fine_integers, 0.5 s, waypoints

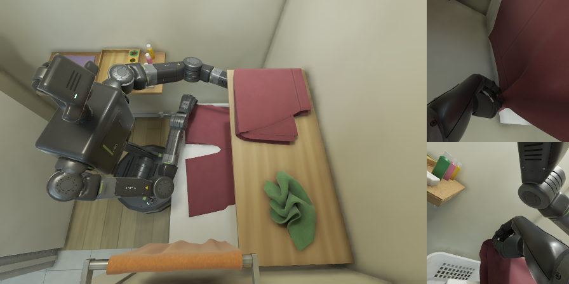R 270 362 40, -1 52 -85, -1 85 52, 0, tips 19 50 120, 22 59 126, 4 51 123, -13 51 122, -28 52 109. L 713 365 36, 41 30 -86, -57 82 1, 0, tips 18 -47 121, 24 -62 126, 4 -61 125, -12 -56 122, -28 -57 109. Base. Camera 529 -230 987, -7 38 -92, 97 23 3
26981,36199,4019,230,-30205,-8545,0,1870,4975,12035,2179,5917,12589,438,5122,12292,-1258,5076,12195,-2767,5247,10943,71336,36458,3641,-7890,25130,2285,0,1768,-4654,12080,2365,-6210,12554,438,-6090,12516,-1239,-5564,12192,-2780,-5740,10901,0,0,0

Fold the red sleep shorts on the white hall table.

27006,37188,4288,233,-30011,-9249,0,1974,7470,10472,2007,3710,11624,474,4608,12025,-1253,5125,12179,-2761,5241,10942,71402,36346,3891,-7825,25037,2243,0,1963,-7214,10558,2013,-4039,11649,491,-5080,12074,-1239,-5480,12191,-2774,-5735,10903,-9,-10,0
